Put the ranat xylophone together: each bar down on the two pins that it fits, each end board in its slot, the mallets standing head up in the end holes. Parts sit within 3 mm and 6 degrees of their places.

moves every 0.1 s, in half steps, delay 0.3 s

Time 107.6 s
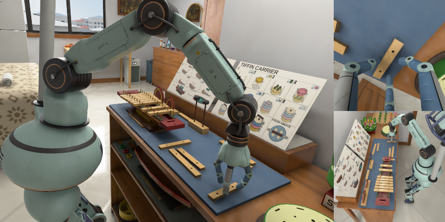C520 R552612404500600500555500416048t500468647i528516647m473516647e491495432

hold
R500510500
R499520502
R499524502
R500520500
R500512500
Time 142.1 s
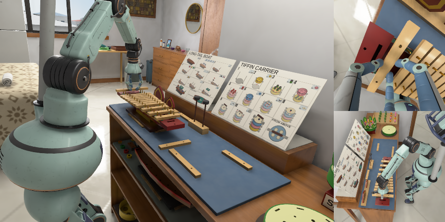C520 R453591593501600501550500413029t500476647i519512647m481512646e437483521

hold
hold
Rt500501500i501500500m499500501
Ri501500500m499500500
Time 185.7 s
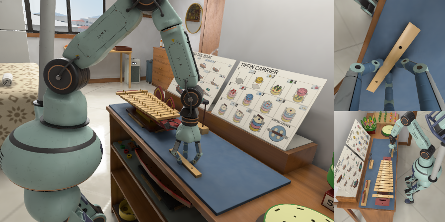C520 R522617446500600500588500547031t500476647i518512646m478511646e479477455

R479410546500514500500t500505497i504497501
R472422563499518502500t500506497i502497500m506494498
R464440577501524503500t500507498i498497499m499491497
R462456585502528501500
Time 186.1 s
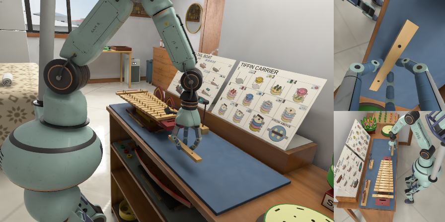C520 R520598451501600500591499542031t500476647i522512648m484514648e464465458

R459472593502528501500
R458484595502528501500t500502500i496500498m492498499
R456492596502530501500t500504500i495500497m489499499
R456494601502532501500t500506499i495499496m487499499
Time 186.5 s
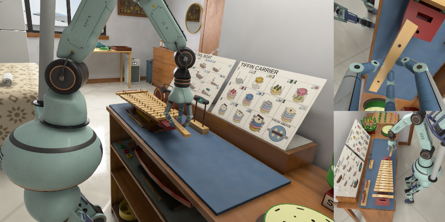C520 R512586468501600499597499525030t500476647i521511648m484512647e451459464

R454496599502532501500t500508498i497497497m490499500
R455498598502530501500t500509497i500495498m497500501
R455498598502530501500t500509496i503492500m506500502
R456496601502530501500
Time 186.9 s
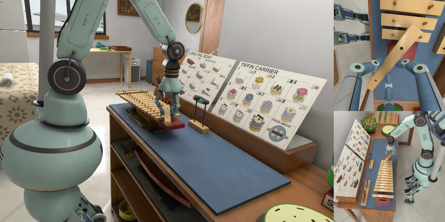C520 R502584489500600499600500502034t500476648i517514645m473511646e445458469

R455496598503530499500
R455498598503530499500t500499500i499499501
R454498599503530502500i498499501
R454498599503530502500t500499499i496498501
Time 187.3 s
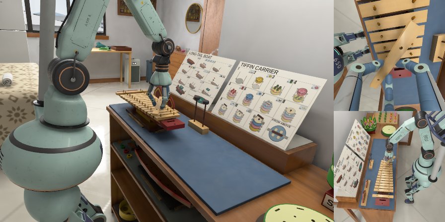C520 R492583510501600499598499479034t500478647i521512646m475515648e443458475

R456498601502532501500t500501499i495497501m502498500
R454498599502532501500i498498500
R455498598502530501500i501500499m501500500
R463498579502524501500i502501499
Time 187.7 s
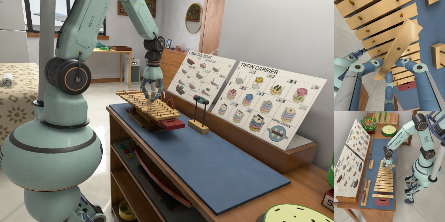C520 R483582529501600499592499460032t500476647i520512647m477512648e443459481

R482500541
hold
Ri501501500
R499494494500500500500t500492501i508505500m494504499
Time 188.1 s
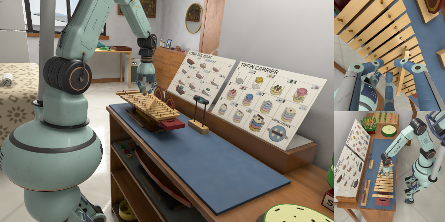C520 R473581550500600499580499441030t500477646i519510647m479512648e442463491

R501478481i508505500
R501462460t500493500
R503454435500498500500
R503456420500498500500
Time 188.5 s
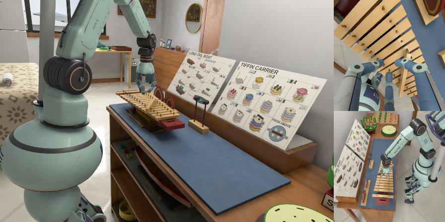C520 R473580549500600499580499440037t500473647i522513647m477513647e441462489

R503460413
R505462411500498500500
R504462409
R504464409
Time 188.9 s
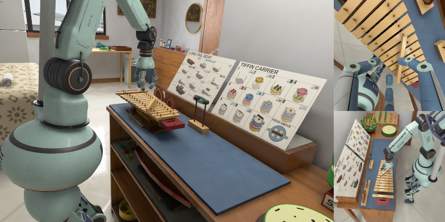C520 R474571534500600500581500441047t500469646i527516647m473515647e435455474

R505468411497498501500
R503474420
R502490443
R502502465
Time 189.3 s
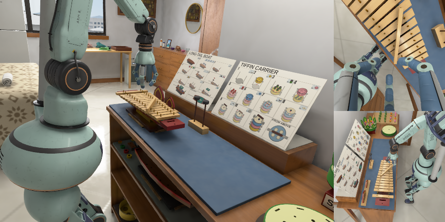C520 R475562514500600501581500442047t500469646i527516647m473515647e424452460

R503506485
R502502497
R500500500500500500500
hold
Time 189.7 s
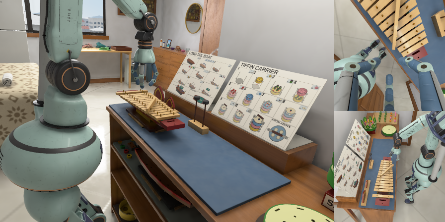C520 R475561503500600500582500442047t500469646i527516647m473516647e420451456

hold
hold
R514492476
R529484450
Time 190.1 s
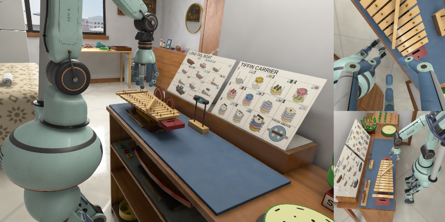C520 R475561503500600500582500443047t500469646i527516647m473516647e420451456

R539484428
R547490416
R552494409
R554496406
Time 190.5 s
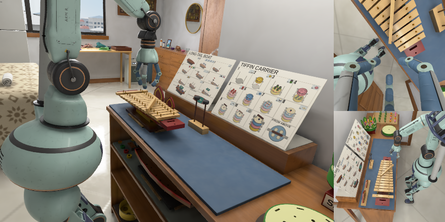C520 R481558494500600501582501443047t500469646i527516647m473516647e417451455

R553496408
R551498407
R551500407
R553500408
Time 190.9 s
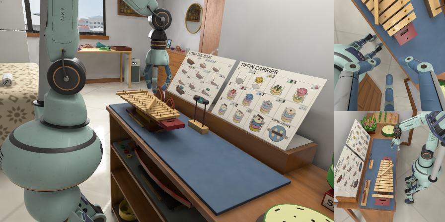C520 R492557474500600501582501443047t500469646i527516647m473516647e419451459

R554500406
R554502406
R550504408
R547508413
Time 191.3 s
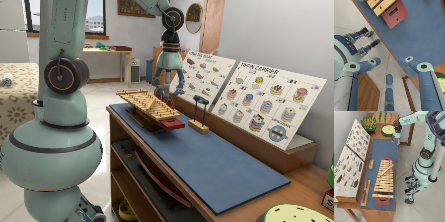C520 R504557454500600501582501442047t500469646i527516647m473516647e428452460

R537516435
R525524459
R511516481
hold
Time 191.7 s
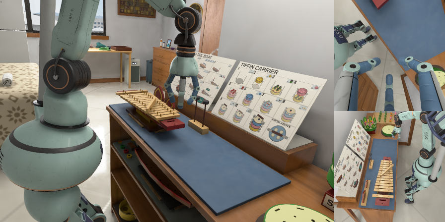C520 R514559436500600501582501442047t500469646i527516647m473516647e440455456

R500500500
hold
hold
R493498529500496500500t500504501i495497500m505497500
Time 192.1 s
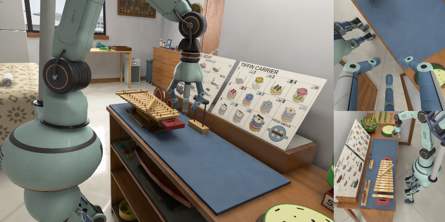C520 R515561434500600501582500443047t500469646i527516647m473516647e443455455

R482496558500492500500
R474502584500490500500t500505500m505497500
R471512596500488500500t500504498i496497498m505497498
R469518602500486500500t500511496i487493495m513493495
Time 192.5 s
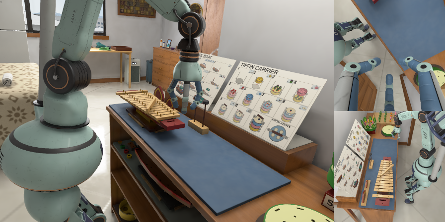C520 R513560440500600500584500445040t500471647i524514647m476514647e440455457

R470518601502486501500t500504499i495497498m505497498
R470520601502486501500t500507498i491495496m509495496
R469520602502486501500t500496502i506503503m494504503
R471520603503486499500t500496502
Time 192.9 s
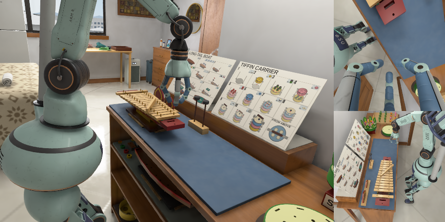C520 R507564462500600499588499453020t500480644i515509644m485508644e434453460

R470522601503486499500
R469522602502486501500
R471522603502486501500
R471522603504488501500m499500500
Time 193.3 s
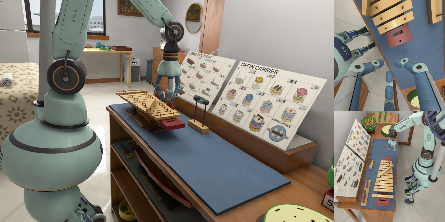C520 R500568484501600499593499463030t500477646i520511646m480512647e434454463

R472522602504488501500
R470522601502486501500
R470524601502486501500
R471526599502486501500
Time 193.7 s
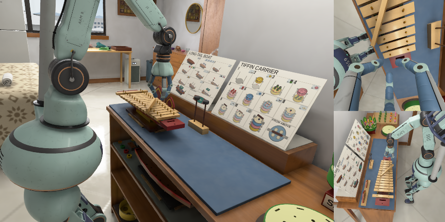C520 R493573506500600499596499472032t500476647i521512647m479512647e438455469

R472530595502488501500
R480532569504492501500
R487532544504494501500
R497520519
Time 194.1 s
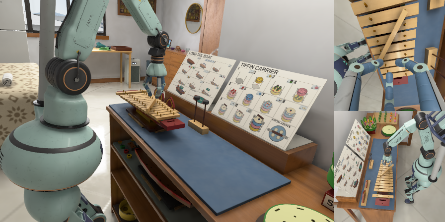C520 R487579527500600499598500483032t500476647i521512647m479512647e443459480

hold
R500500500500500500500
hold
hold
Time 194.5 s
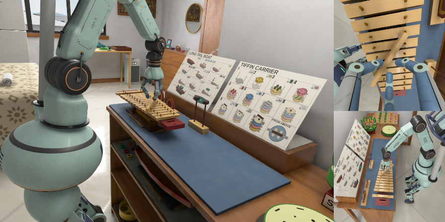C520 R485583533500600500599500485032t500476647i521512647m479512647e445461484

hold
R502512494
R502522489
R503524492
R499522497
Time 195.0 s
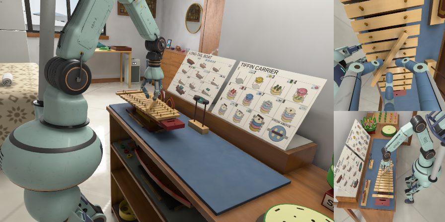C520 R485583533500600500599500485032t500476647i521512647m479512647e445462484

R500520500
R500518500
hold
hold
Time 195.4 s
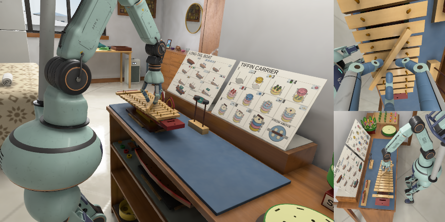C520 R485588532500600500599500485032t500476647i521512647m479512647e447463486

hold
hold
Rt500509500i492496500m508496500
hold
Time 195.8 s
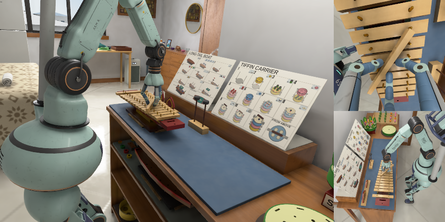C520 R485590532500600500599500485032t500476647i521512647m479512647e448464487

Rt500507500
Rt500504500
Rt500504499i497497499
Rt500506498i497496498m501498499
Rt500506497i497494498m501497499
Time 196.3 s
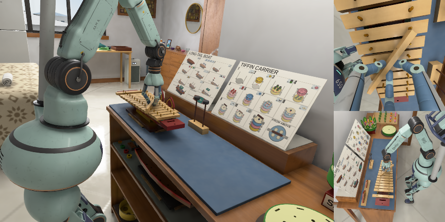C520 R485590532500600500599500485018t500483647i514509647m486509647e448463487

Rt500507497i497493498m502496499
Rt500507496i497493497
Ri497492497m502496499
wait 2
R500486500
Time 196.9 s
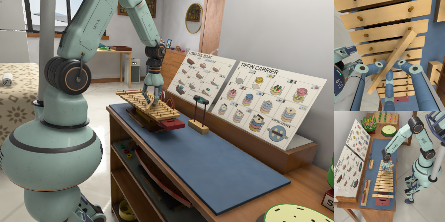C520 R485590532500600500599500485015t500484647i513508647m487508647e448464487

R501470498
R507464490500504500500
R519466476500510500500
R537478453500520500500
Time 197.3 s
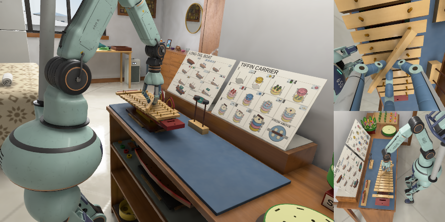C520 R486587532500600500599500485015t500484647i513507646m487507647e447462485

R553492429500528500500
R561502418500532500500
R563506417500534500500
R563510417498536499500
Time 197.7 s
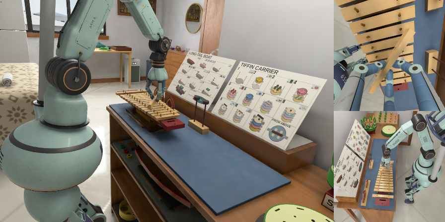C520 R493582522500600500596500472015t500484647i513507646m487508647e446460479

R561512418498534499500
R563514415498534499500
R562516416498534499500
R563520417498536499500
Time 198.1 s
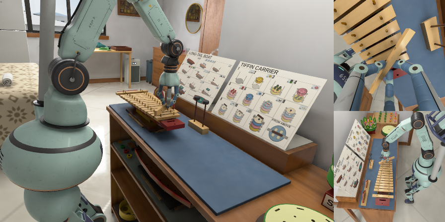C520 R507584504500600501585501447015t500484647i513507646m487508647e452461474

R561524421498534499500
R558534421498532499500
R556544424498532499500
R548556436498528499500
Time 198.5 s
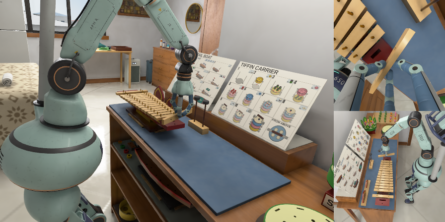C520 R520588486500600501569501427015t500484647i513507646m487508647e461465470

R539568449498520499500
R524564468498512499500
R509550487498506499500
R501528498
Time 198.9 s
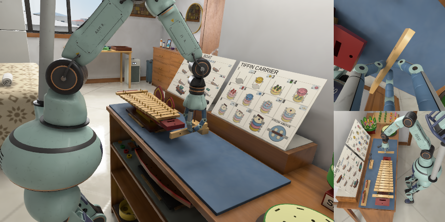C520 R530598473500600501553501415015t500484647i513507646m487508647e470470467

R500514500
R500506500
R500506500
hold
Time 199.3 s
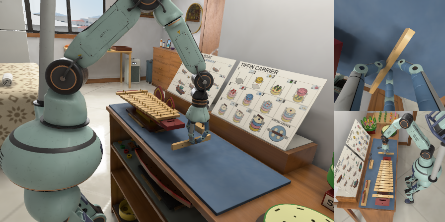C520 R532608470500600500550500413015t500484647i513507646m487508647e479477466

hold
hold
hold
hold
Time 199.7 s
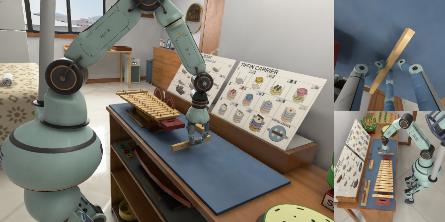C520 R533608470500600500550500413015t500484647i513507646m487508647e479478466

R500510500499500502500
R500520500498500503500
R502524501498500503500
R502524501498500503500
R500520500
R500514500
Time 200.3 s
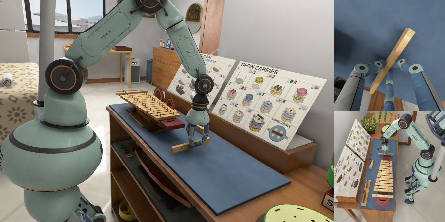C520 R533612470498600499550500413015t500484647i513507646m487508647e481480467

hold
hold
R499500502
hold
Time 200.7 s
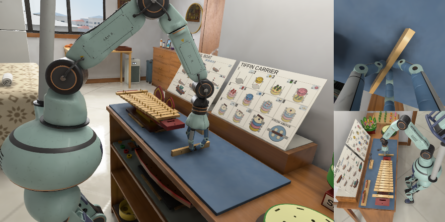C520 R533615470497600498550500413015t500484647i513507646m487508647e483482467

R500500500
hold
Rt500501500i500501500m499500500
Rt500501500i499500500m501500500
Rt500498500i502501500m498501500
Rt500496500i504501500m496502500
Rt500490500i510505500m489505500
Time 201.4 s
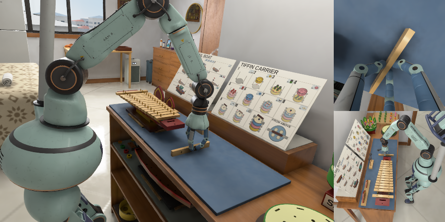C520 R533615470497600498550500413016t500483647i513507647m487508647e483482467

Rt500485499i514508500m485507500
Rt500489499i511507500m489506500
Rt500495500
hold
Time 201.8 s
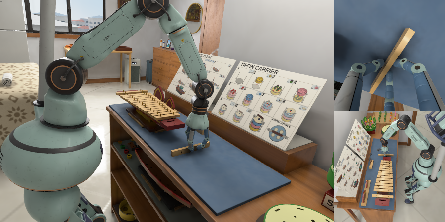C520 R533615470497600498550500413034t500473647i521512647m479512647e483482467

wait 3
R498498499
R495496497501498498500
R491494496502496497500
R489494495503496495500
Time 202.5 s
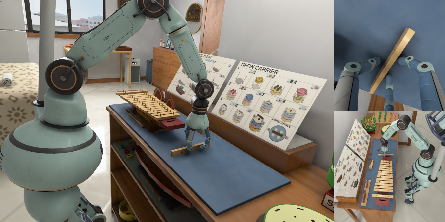C520 R532615470497600498550500413048t500468647i528516647m473516647e483482467

R494494491502496497500
R505496486
R511500483
R511500483
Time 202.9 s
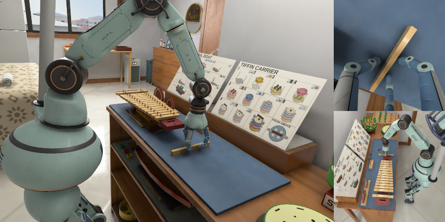C520 R531614469500600500552500415048t500468647i528516647m473516647e481480466

R508498484
R507498486
R509498487
R509498487
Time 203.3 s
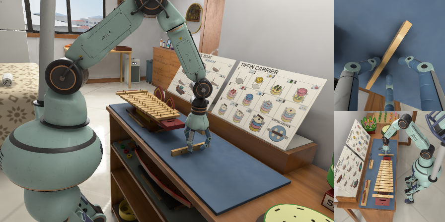C520 R533613465500600500553500415048t500468647i528516647m473516647e482480464

R504496493
R499492502
R497490505
hold
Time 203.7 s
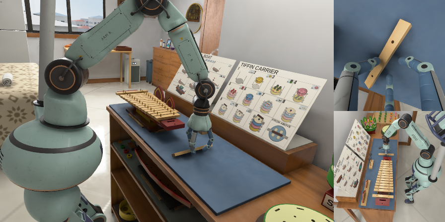C520 R535613462500600500553500415048t500468647i528516647m473516647e482481463

hold
hold
hold
hold
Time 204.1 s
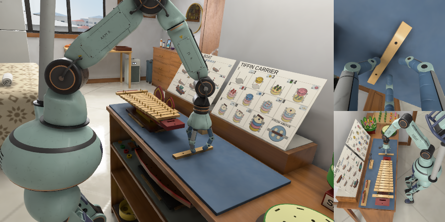C520 R534612463500600500553500415048t500468647i528516647m473516647e482480463

R498504503
R496508507
R497516505
R499520502
R500520500
R500518500
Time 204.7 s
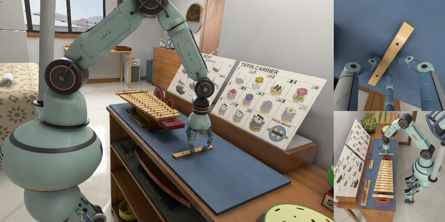C520 R533613464500600500553500415048t500468647i528516647m473516647e482481464

R500510500
hold
hold
Rt500509500i492496500m508495500
